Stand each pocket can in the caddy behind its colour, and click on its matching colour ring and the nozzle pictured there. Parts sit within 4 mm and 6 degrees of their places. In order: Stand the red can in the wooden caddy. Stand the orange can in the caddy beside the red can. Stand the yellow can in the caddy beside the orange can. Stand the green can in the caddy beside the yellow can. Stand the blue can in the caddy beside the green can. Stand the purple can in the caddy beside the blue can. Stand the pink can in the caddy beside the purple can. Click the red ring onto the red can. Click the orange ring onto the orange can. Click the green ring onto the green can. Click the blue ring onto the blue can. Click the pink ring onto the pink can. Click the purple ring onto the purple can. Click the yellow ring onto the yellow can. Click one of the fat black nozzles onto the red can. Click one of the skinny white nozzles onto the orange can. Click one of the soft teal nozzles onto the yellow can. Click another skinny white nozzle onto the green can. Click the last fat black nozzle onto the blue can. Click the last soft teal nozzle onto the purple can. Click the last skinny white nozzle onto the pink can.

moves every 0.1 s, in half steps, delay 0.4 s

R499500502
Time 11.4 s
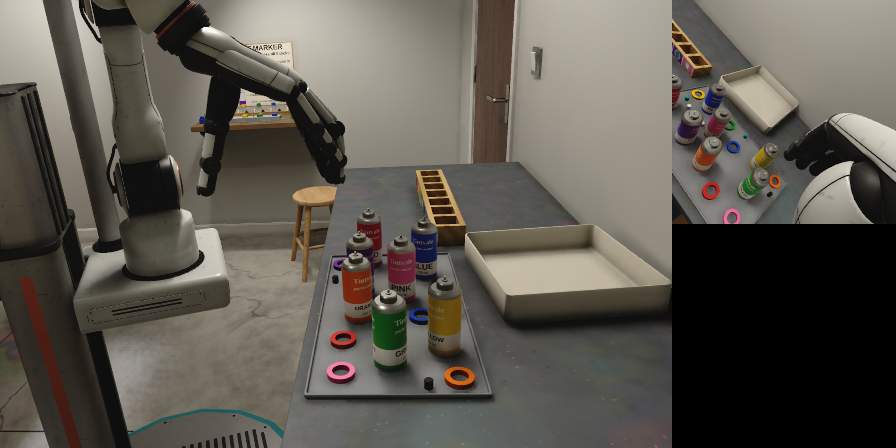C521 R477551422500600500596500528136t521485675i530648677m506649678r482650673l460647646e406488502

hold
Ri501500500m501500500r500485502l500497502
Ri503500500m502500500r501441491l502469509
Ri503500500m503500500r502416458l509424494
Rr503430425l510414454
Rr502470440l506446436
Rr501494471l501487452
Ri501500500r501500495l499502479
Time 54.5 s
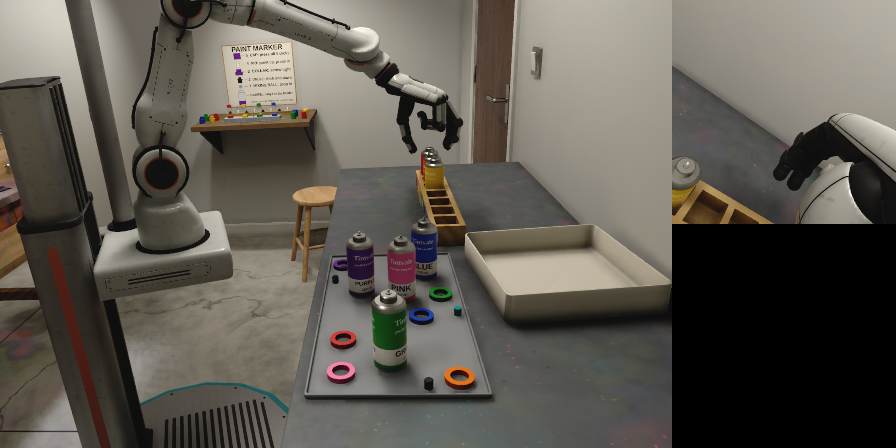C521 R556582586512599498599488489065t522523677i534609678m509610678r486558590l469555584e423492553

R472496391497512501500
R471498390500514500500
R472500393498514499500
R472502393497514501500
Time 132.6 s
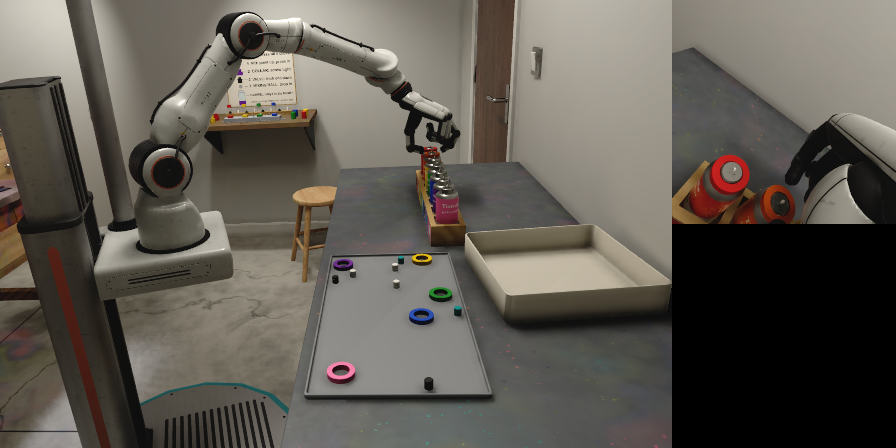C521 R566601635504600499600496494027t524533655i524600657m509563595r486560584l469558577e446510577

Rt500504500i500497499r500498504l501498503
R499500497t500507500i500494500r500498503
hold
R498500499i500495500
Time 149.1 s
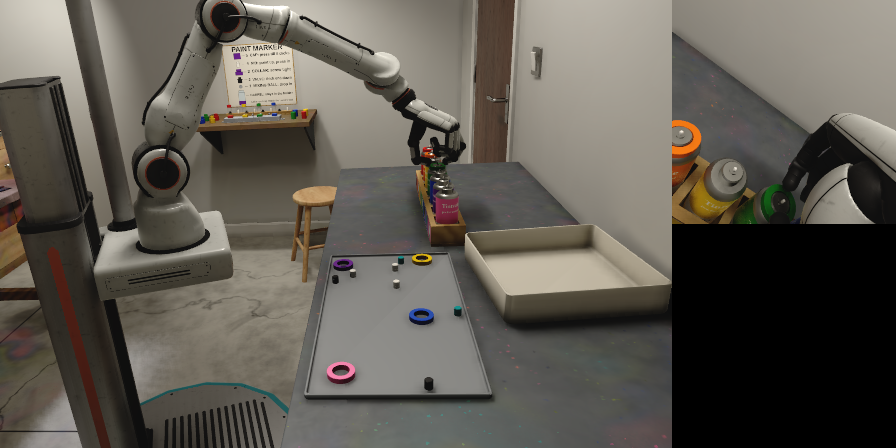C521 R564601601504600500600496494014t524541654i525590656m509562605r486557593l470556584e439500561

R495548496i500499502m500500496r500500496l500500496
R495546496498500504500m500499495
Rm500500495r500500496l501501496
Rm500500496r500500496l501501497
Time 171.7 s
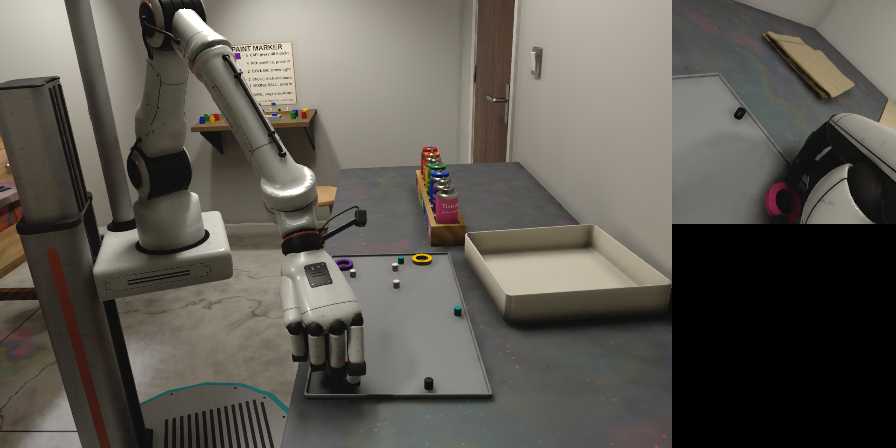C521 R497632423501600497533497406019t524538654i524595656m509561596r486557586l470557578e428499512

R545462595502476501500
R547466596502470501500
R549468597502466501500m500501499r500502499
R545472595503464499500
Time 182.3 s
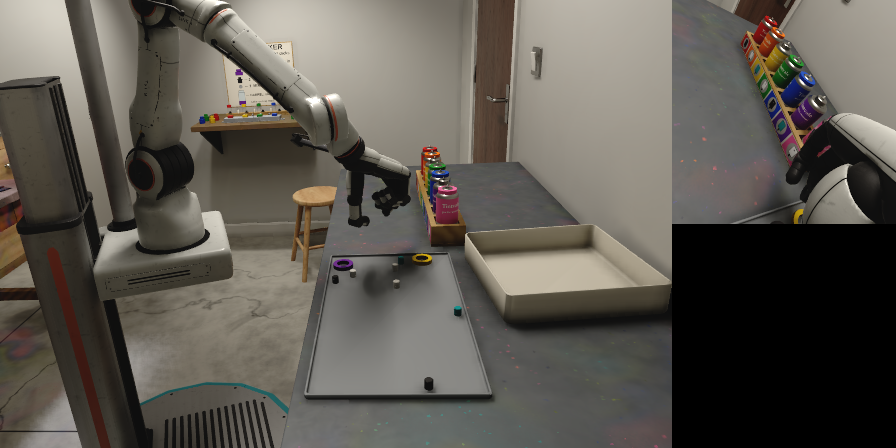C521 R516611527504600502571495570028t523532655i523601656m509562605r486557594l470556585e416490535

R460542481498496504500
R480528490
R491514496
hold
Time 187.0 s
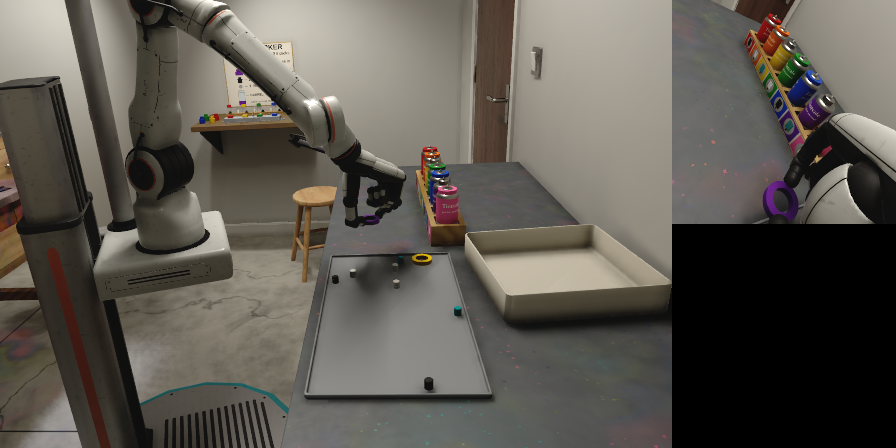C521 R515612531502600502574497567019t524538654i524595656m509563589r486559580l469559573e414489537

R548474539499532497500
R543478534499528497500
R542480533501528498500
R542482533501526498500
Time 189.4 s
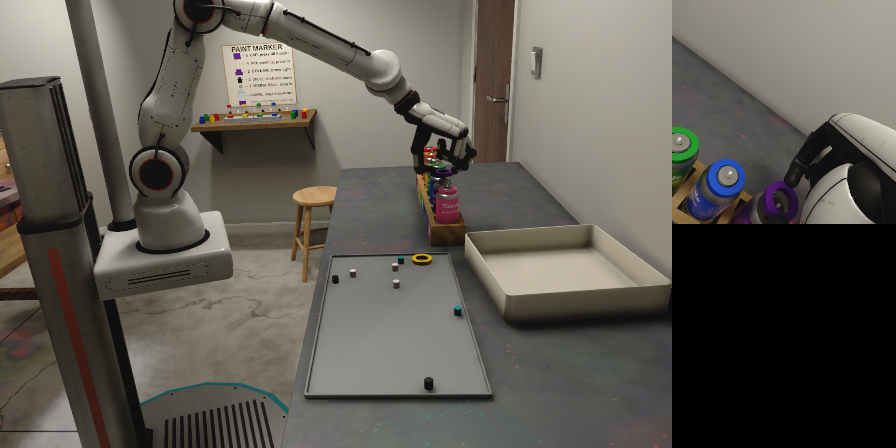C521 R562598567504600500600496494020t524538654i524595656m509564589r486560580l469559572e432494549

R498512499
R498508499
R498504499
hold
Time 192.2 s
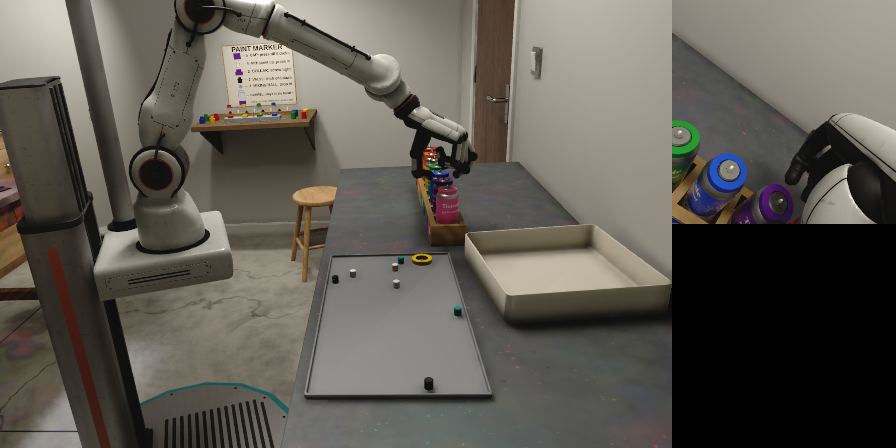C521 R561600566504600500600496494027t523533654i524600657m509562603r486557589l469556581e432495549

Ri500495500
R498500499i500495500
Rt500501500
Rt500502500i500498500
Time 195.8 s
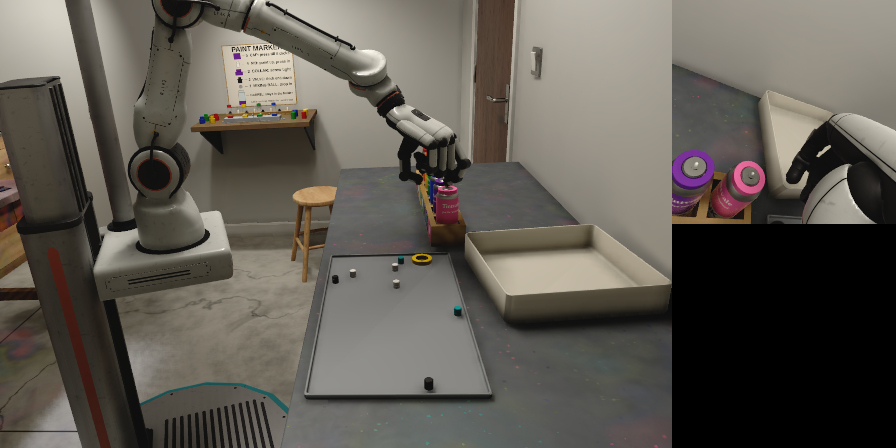C521 R550597541503600499586497449028t523532655i523602656m509561606r486557593l469556584e423491546

R481542456500536500500
R480550455498536499500
R481560457497536501500
R483568465497528501500
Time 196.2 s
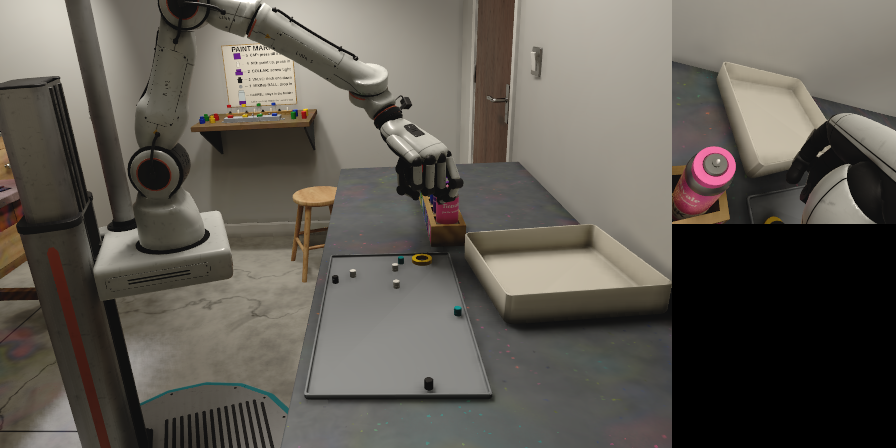C521 R546604532503600498569497428028t523532655i523602656m509561606r486557593l469556584e426492546

R487574472499518502500
R491560482
R495540493
R496516498498500499500
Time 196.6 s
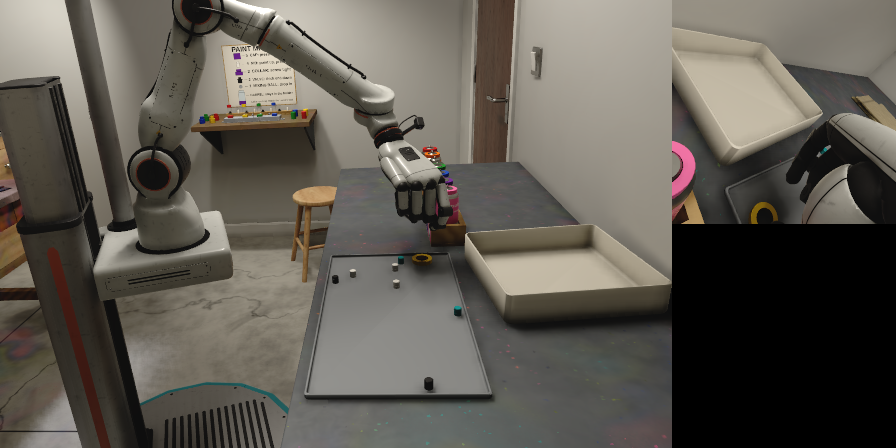C521 R542616522502600498548497412028t523532655i523602656m509561606r486557593l470555584e433495546

R497504501
hold
hold
R498508499
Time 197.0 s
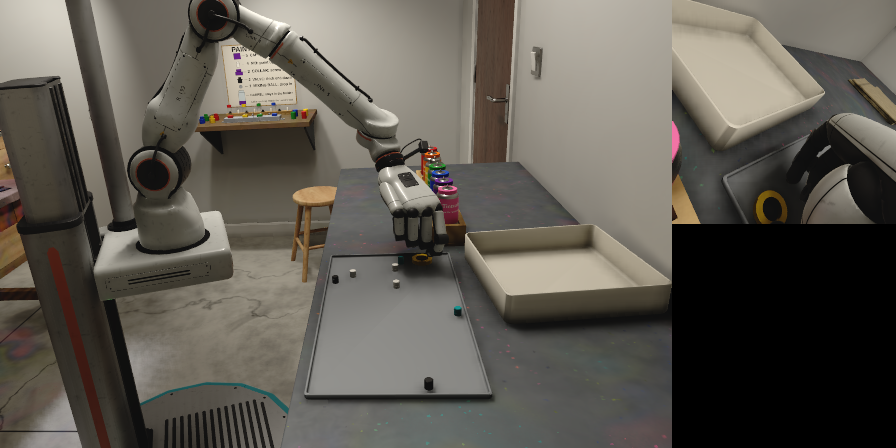C521 R541627519501600497543497410028t523532655i523602656m509561606r486557593l470555584e440498546

R499516502
R499518502
R499514502
R498512499
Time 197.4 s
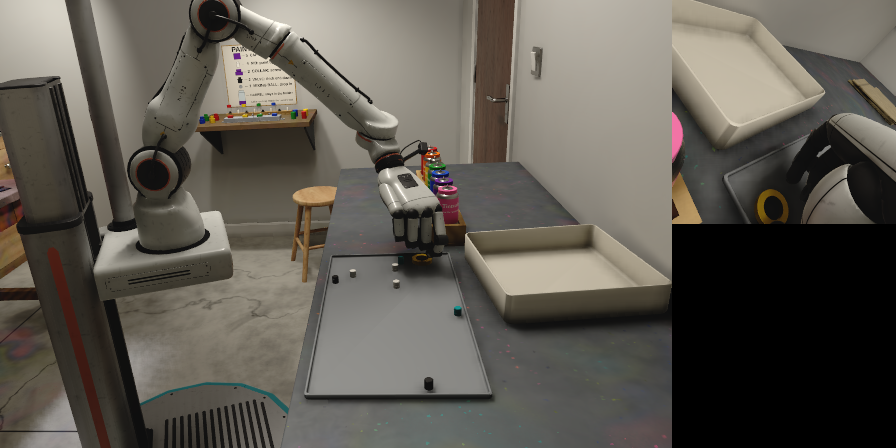C521 R541627519501600497543497410028t523532655i523602656m509561606r486557593l470555584e441499546

R498510499
hold
hold
hold
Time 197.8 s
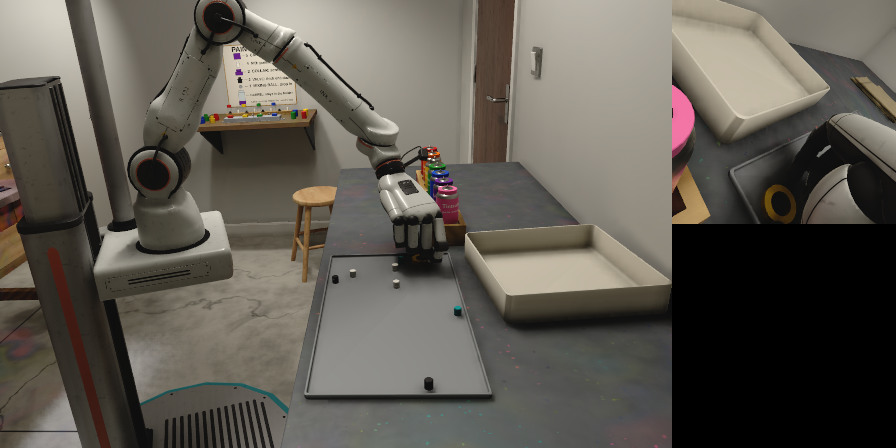C521 R541631520501600497543497410028t523532655i523602656m509561606r486557593l470555584e443500546

Rt501507501i501495500
R498502499
Ri501495500
R498500499t500503500i500495500
Ri500495500
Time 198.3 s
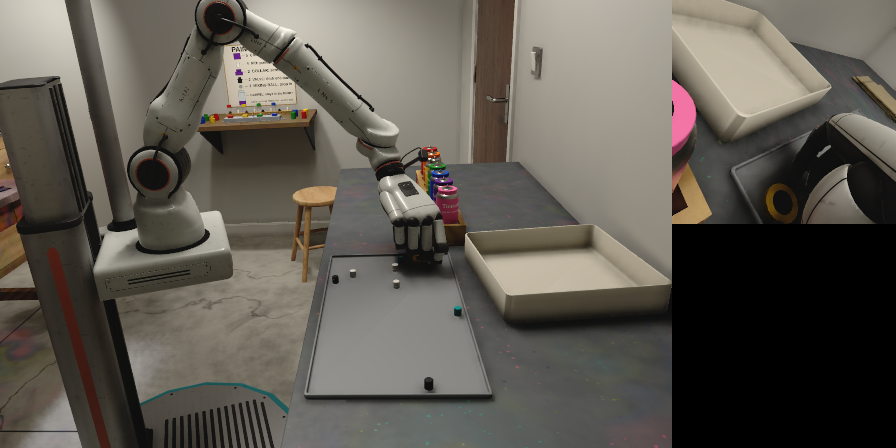C521 R541632520501600497543497410028t523532654i523602656m509561606r486557593l470555584e443500546

Rt500498500i500499500
Rt500501499i500498499m500500498r499501498l500501499
Rt500502499m500499495r500500496l501500496
Rt501504499i501496499r500500496l501500496
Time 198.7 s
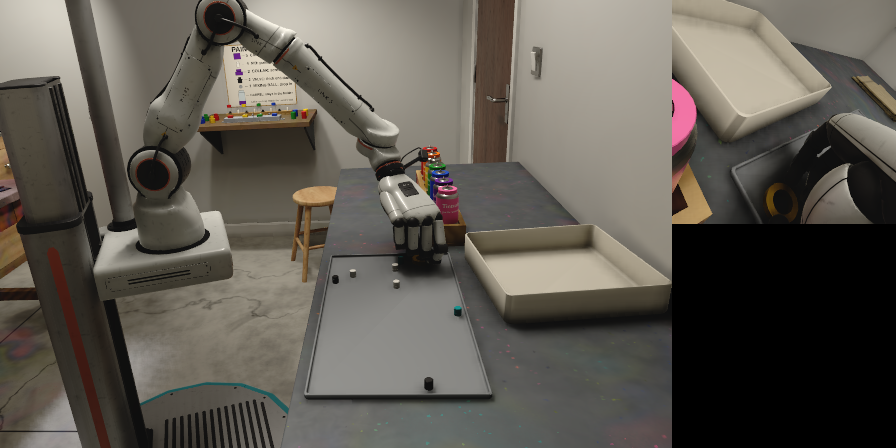C521 R541632520501600497543497410019t524538655i524596656m509561606r486557593l470555584e443500546

Rm500500495r500500496l501501496
R497490501m500500495r500500496l500501496
R497476501t500504499r500501496
R500452504m500500496r500501496l500501497
R502434510t500503499i500498499m500501497
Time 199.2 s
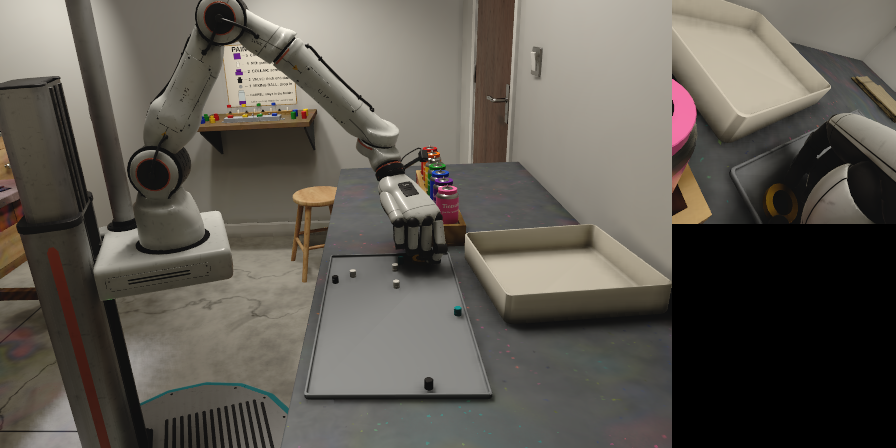C521 R541632520501600497543497410019t524537654i524595656m509561601r486557590l470555581e443500546

R504416524500494500500m500502499r499502499
R507410541500486500500r499501501l500500501
R512410559500478500500
R515424570502472501500i500497499r500501500l501500500
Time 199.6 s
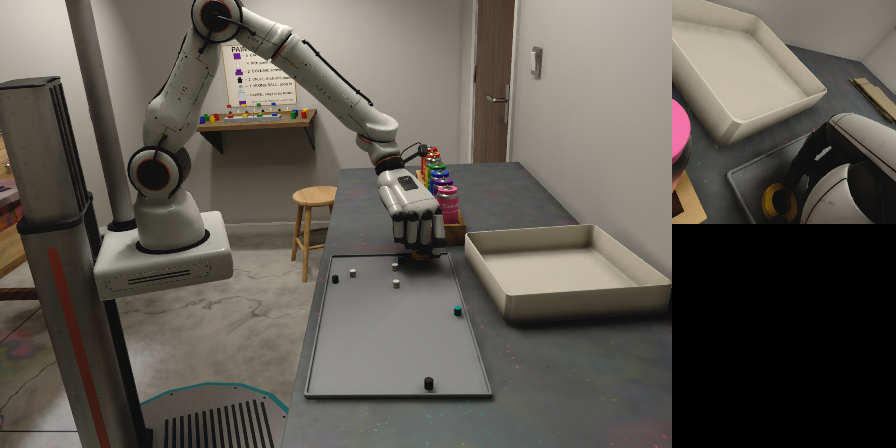C521 R541627520501600497543497410019t524538654i525594656m509561596r486557585l470557577e440499546

R518436582502466501500t501504499m500500499r500501498l501500499
R518450586500464500500i501496499m500500498r500501497l501501498
R519460589500464500500m500501496r500501497l500501497
R520470587502464501500r500501497
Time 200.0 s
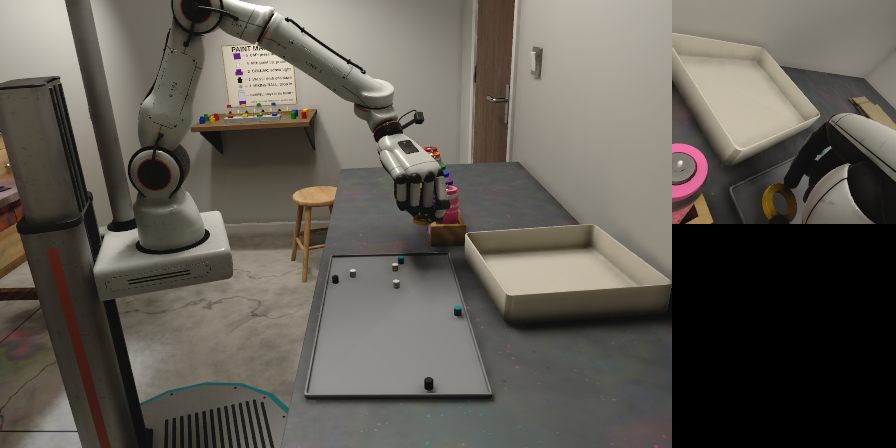C521 R543609528502600497551496414019t523538654i524594656m509563595r486558585l469558577e431494547

R522476588503464499500t501505499i501495498m500501497r499501497l500501498
R519484589503464499500r499501498
R519488589503464499500
R521490590503464499500
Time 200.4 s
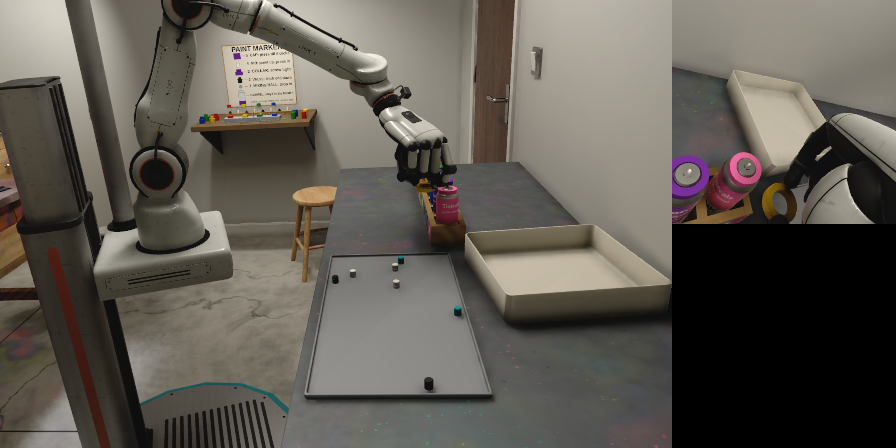C521 R547597547502600496572496430019t524538654i524594657m509563593r486559582l469558575e425492550

R522492593503464499500
R523494595503464499500
R524494603503464499500
R525496605503466499500
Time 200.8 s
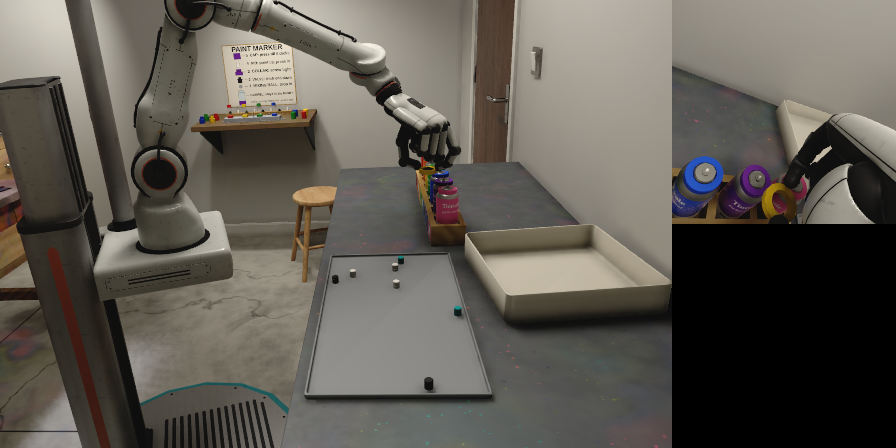C521 R552593566503600497588496452020t524538655i525594656m509564590r485560580l469559573e426492552

R525500605503470499500
R523506604503476499500
R520514596
R519520580503496499500
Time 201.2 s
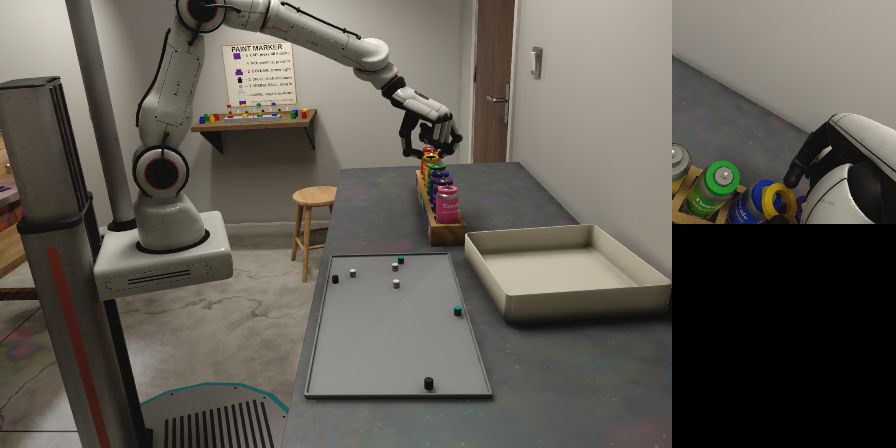C521 R557592587503600498597496477020t524538655i525594656m509564590r485560580l469560573e430495557

R513524555
R508524526
R502514505
Rt501504499i500497499
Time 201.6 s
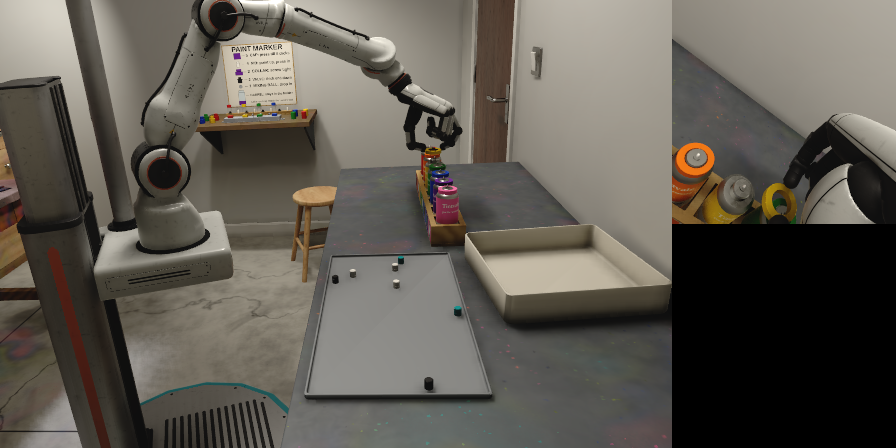C521 R562593610503600498600497494020t524538655i525594656m509564590r485560580l469560573e438500564

R498498499503500499500t501503499m500499502r500500502l501499502
Rm500499504r500499504l501498503
Rm500499505r500499504l501498503
Rr500499503l501499503
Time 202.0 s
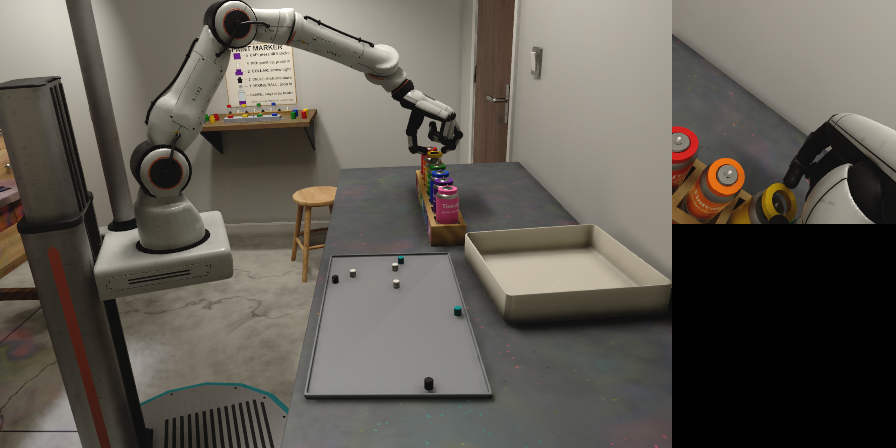C521 R564598618503600499600497494020t524538655i525594656m509564590r485560580l469560573e442503568

hold
R500498496
hold
Rm500500501
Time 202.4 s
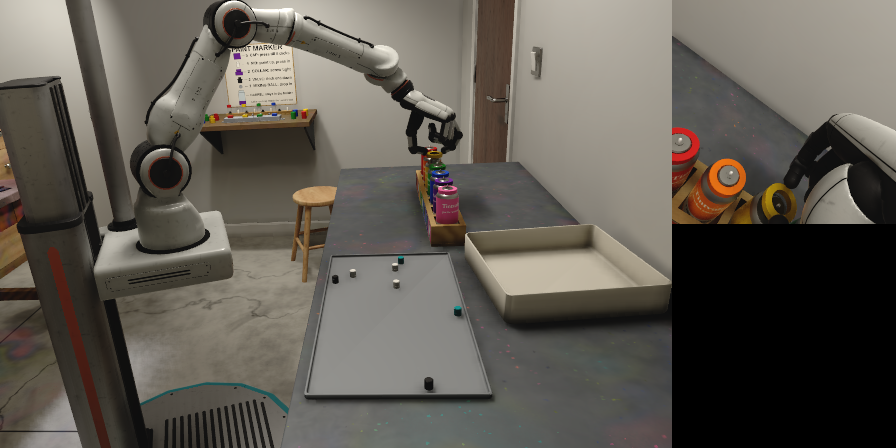C521 R564598618503600500600497494019t524538655i524594656m509563594r486559584l469558576e442503568

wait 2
R497502496
R495506496
R497508496
R499508497
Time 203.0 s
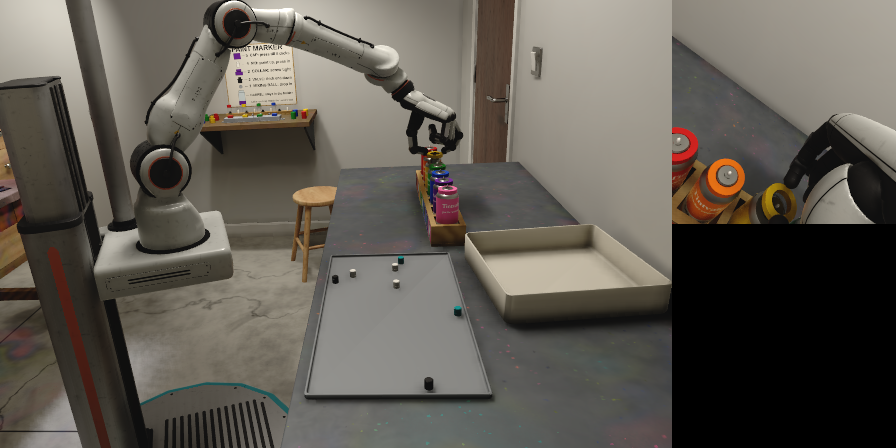C521 R565598618503600500600497494019t524538655i524594656m509563596r486559585l469557577e442503568

R499510497
R498508499
R498506499
R498504499
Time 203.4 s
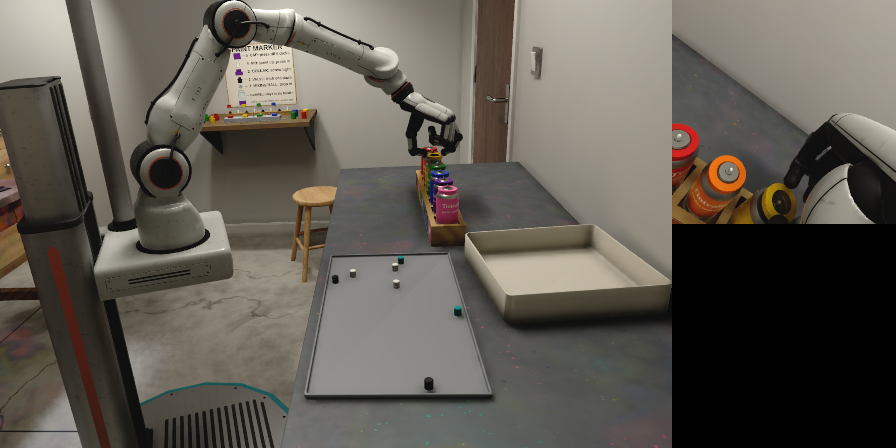C521 R564599617503600500600497494019t524538655i524594656m509563596r486559585l469557577e442503568

hold
hold
R499500497t500502499i500498499
Rt500501500i500499500
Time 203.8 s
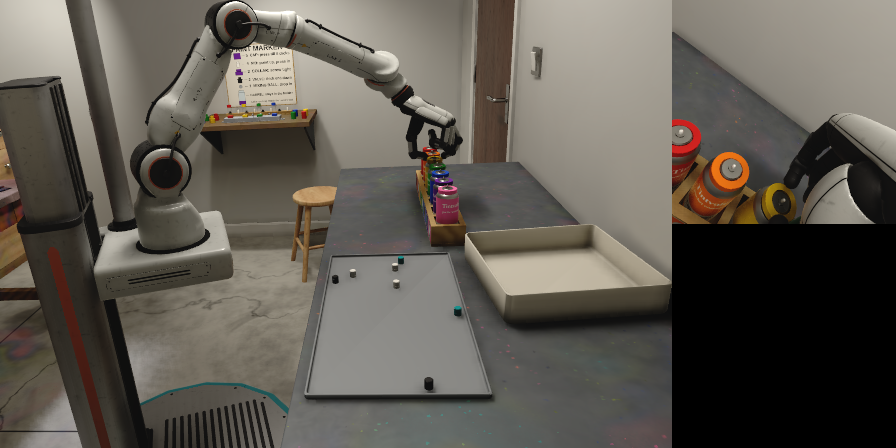C521 R564602617503600500600497494019t524538655i524594656m509563596r486559585l469557577e442504568

Rt500499500i500501500
Rt500498500i500502500
R498496499t500497500i500503500
R498492499t500497500i500503500
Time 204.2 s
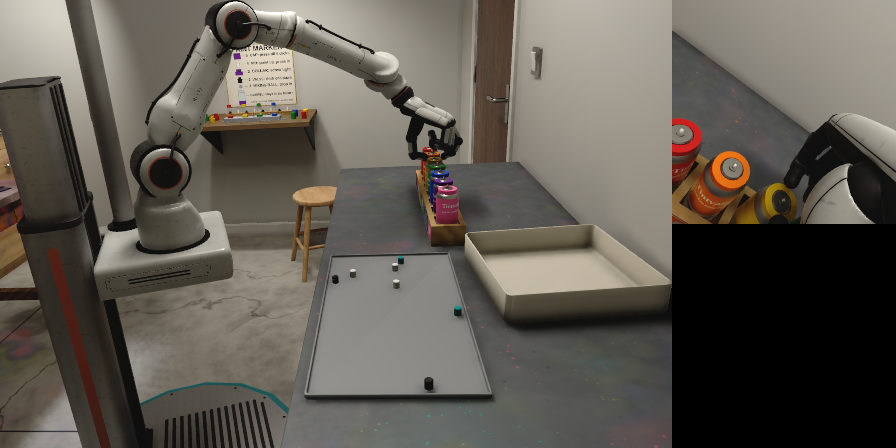C521 R564602617503600500600497494019t524538655i524594656m509563596r486559585l469557577e443504568

R499490497t499497500i499504500m500499503r500499503l500499502
R499492497m500499506r500498504
R499494497t500499500m500500507r500498505l500500502
R498494499m500500505r500499504l501500502
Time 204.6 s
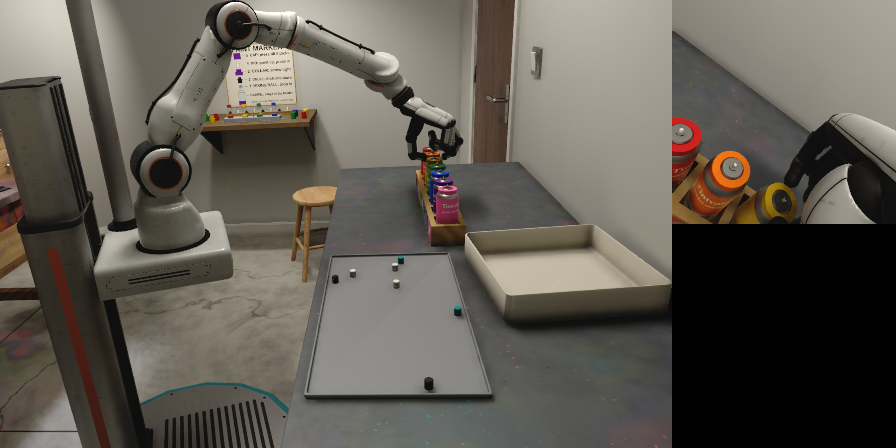C521 R564602618503600500600497494023t524536655i524596656m509563596r486559585l469557577e443504568

Rm500500503r500500503l501500502
Rr500500503l501500502
Rm500500501l500500502
Rl500500502
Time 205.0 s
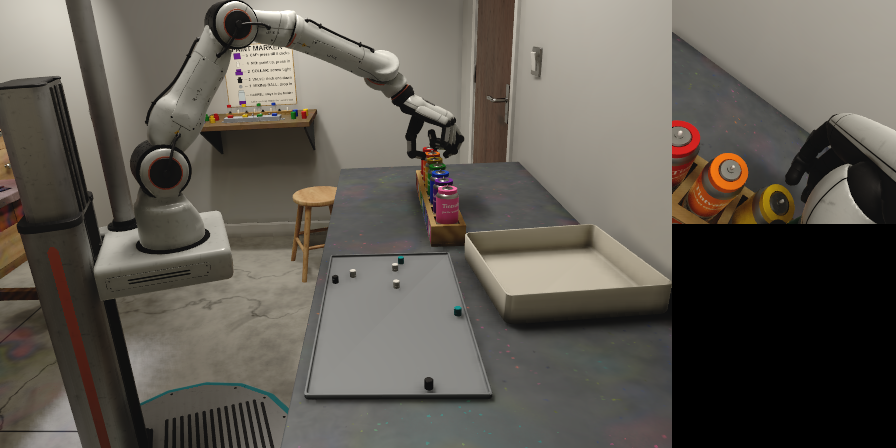C521 R564601617503600500600497494026t523533655i523600656m509562602r486557589l469556580e442503568

Rt500504500i500497500l501499503
Rt501507500i501495500l501499502
R499500497
Ri500495500
Ri500496500
Rt500501500
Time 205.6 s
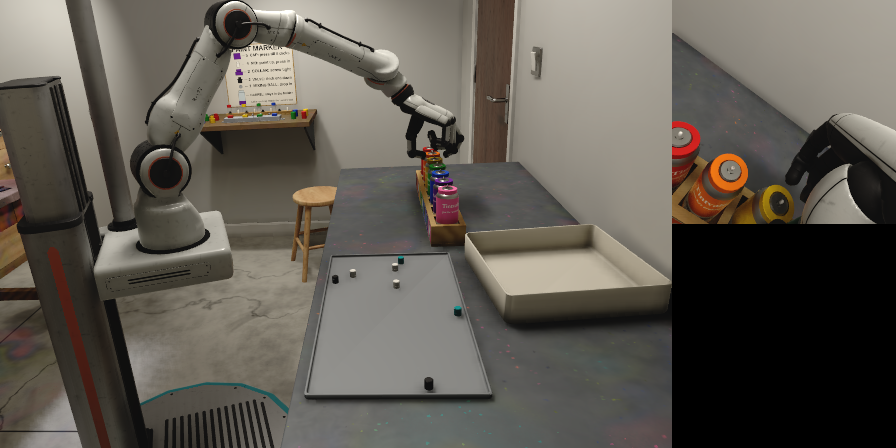C521 R564601618503600500600497494025t524534655i523599656m509562605r486557594l469556584e442503568

R496498498t500502500
R496502498t499500499i500498499r500501499l500500499
R498508499t499500500i500499500r500501500l501500500
R499516497t500500499i500499500
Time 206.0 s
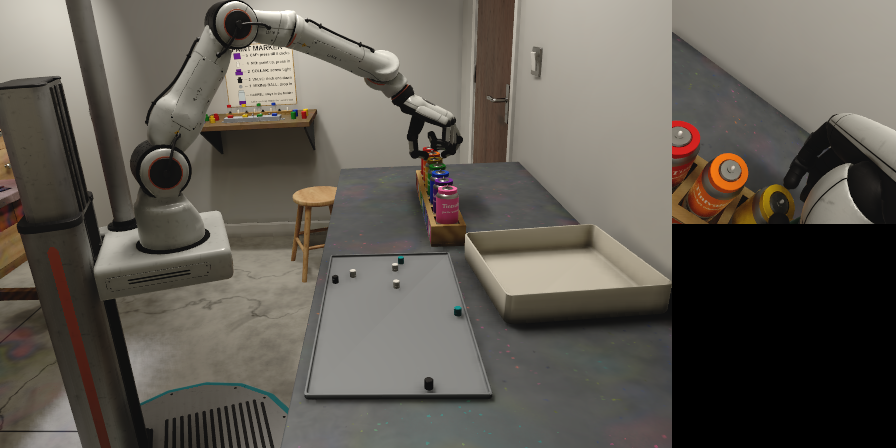C521 R565601617503600500600497494016t525540655i524593656m509562605r486557594l470555585e442504568

R499524497t500501500i500498500m500500497r500501497l500501497
R497534496m500499495r500500496l500500496
R496544498t501501501r500500496l500500496
R495546496m500500495r500500496l501501497
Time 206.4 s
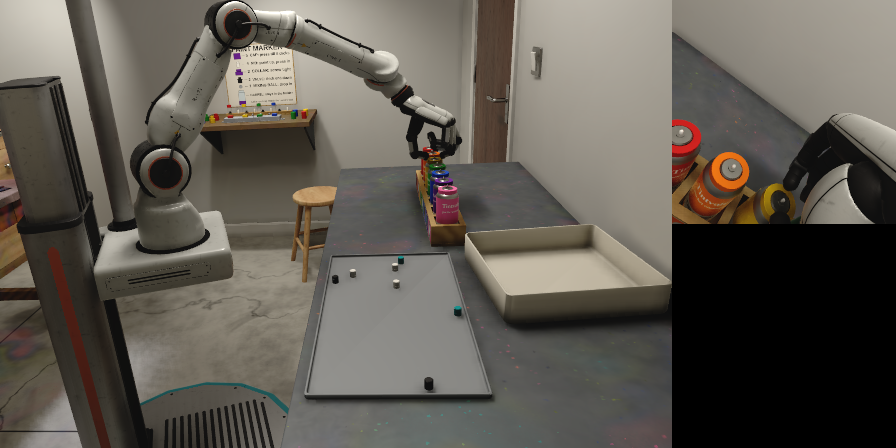C521 R564601618504600500600496494014t524541654i525591656m509562605r486557593l470555584e442504568

R495548496
Rm500501497r500501497l500501497
hold
hold
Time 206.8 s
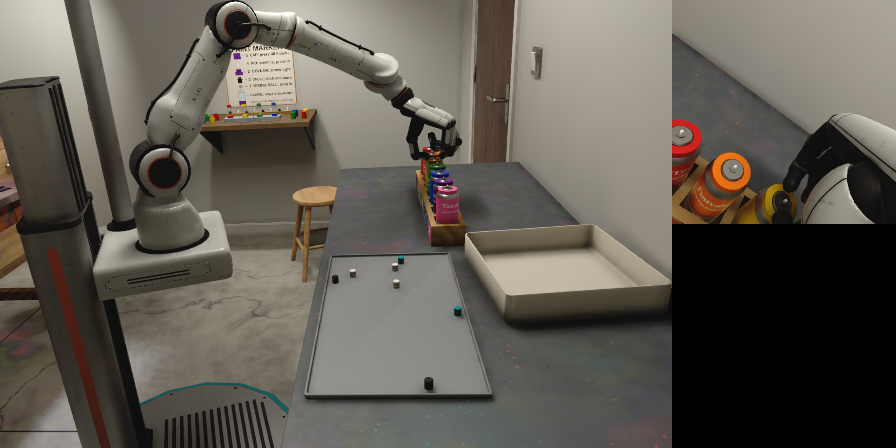C521 R565602618505600501600495494011t523543652i525588653m509561601r486557590l470556581e443504569

R495532496l501500500
R495516496t501498504i499503503m500500503r500500503l501500502
R497504496t501497504i499505503m499500508r500499507l501498506
R495490496t501496503i499506503m499500508
R494476495t501495503i499506503m500500503r500499504
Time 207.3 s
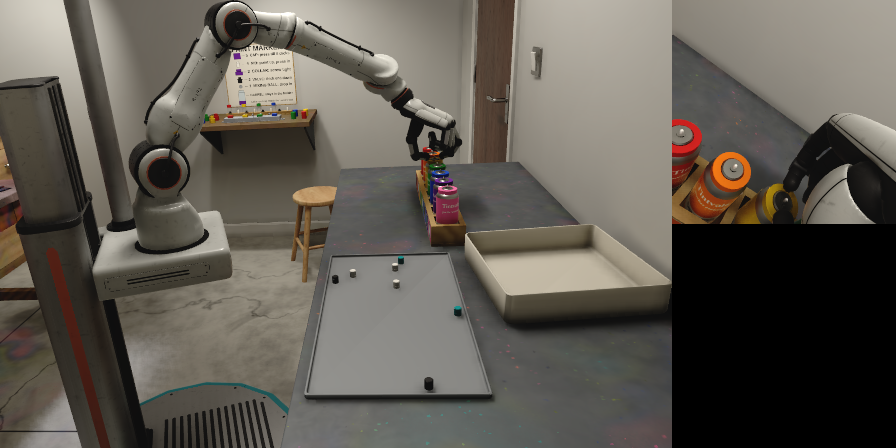C521 R565603618505600501600495494011t523543650i525588653m509562596r486558586l469557577e443504568

R492462489t500496502i499504502m500500502r499500502l500500502
R482448469t500499500i500501500
R467446444500502500500i500499500r500500501
R453458422500508500500
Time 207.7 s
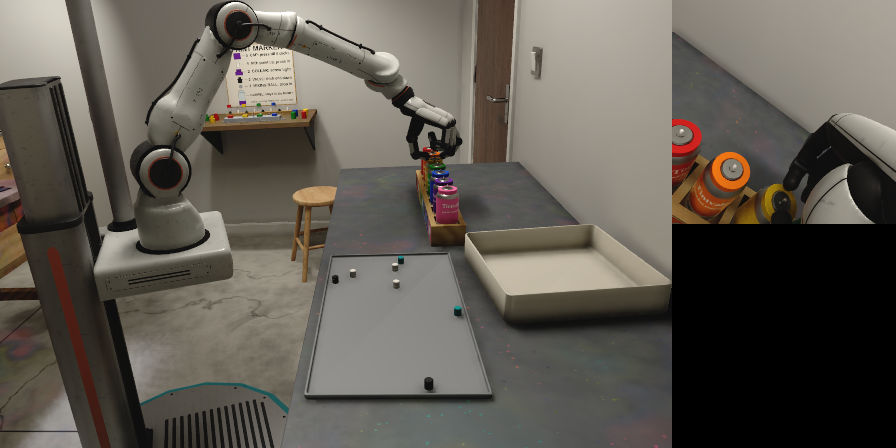C521 R564602618503600500600497494014t524542654i525592655m509562603r486557592l470555582e442504568

R445480411500516500500
R443498406500526500500
R441506405497534501500
R444514409497536501500
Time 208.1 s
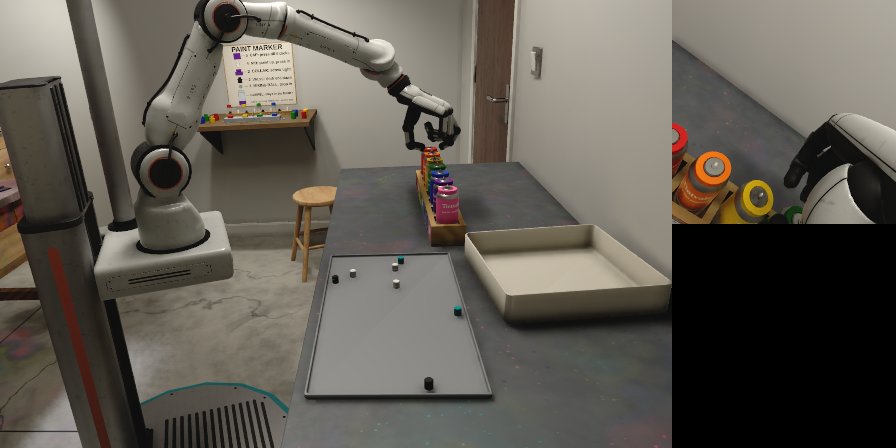C521 R561592611504600500600496494018t524539655i524595657m509562605r486557594l470555584e436499564

R448518415497538501500
R450520418496538503500
R452520424496538503500
R455520427497538501500
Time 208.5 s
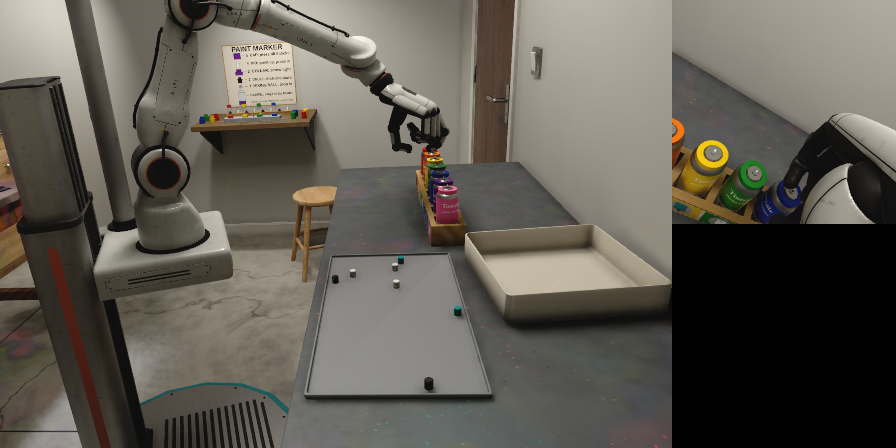C521 R549590592505600500597495477018t524539654i524594657m509561605r486557594l470555584e423492556

R457522428496538500500
R459522429496536500500
R458524431497538501500
R459524434497538501500
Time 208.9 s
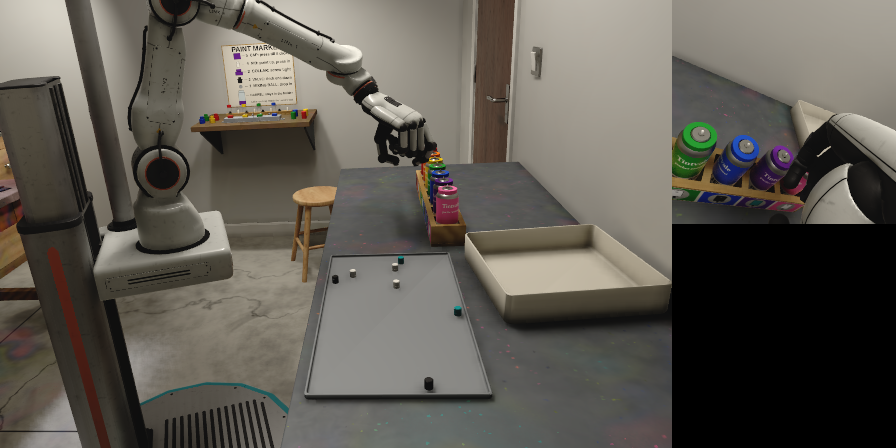C521 R538594575505600498587495451018t524539654i524594657m509561605r486557594l470555584e416490552

R458526431497538501500
R458524431497536501500
R458524431497536501500
R455528427497538501500
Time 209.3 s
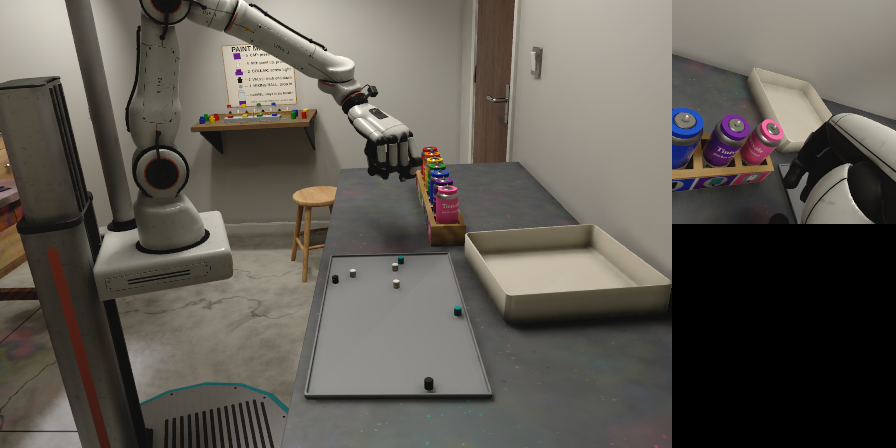C521 R529599560505600496570494429018t524539654i524594657m509561605r486557594l470555584e413489550

R456528426497538501500
R454530425497538501500
R452534419497538501500
R450536416497538501500
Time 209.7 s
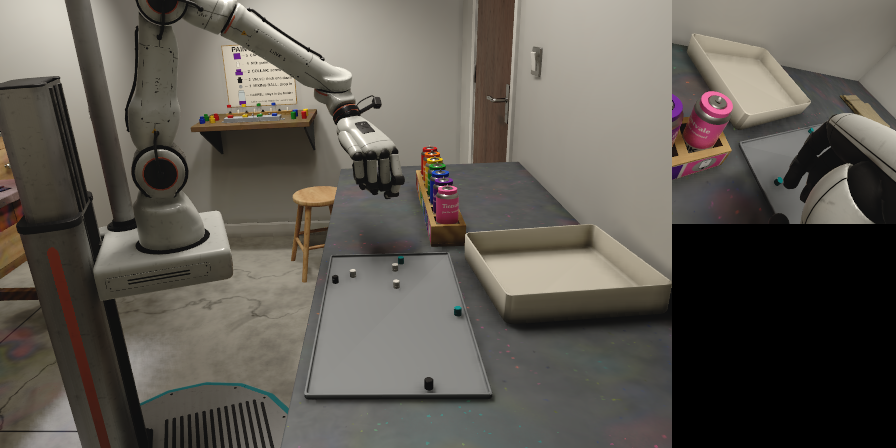C521 R521603547504600495552493415018t524539654i524594657m509561605r486557594l470555584e412489549

R449538413497534501500
R447542412496528500500
R446544414496520500500
R453544422
